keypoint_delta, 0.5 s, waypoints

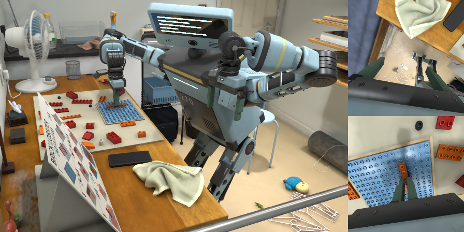R -243 604 1421, 0 100 0, -39 0 92, 9. L 177 417 957, 0 100 0, -61 0 79, 110. Base. Camera 645, 2 42 91, 100 -5 0

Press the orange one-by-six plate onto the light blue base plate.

R501515500495499508502499493 L500500500 B500500500
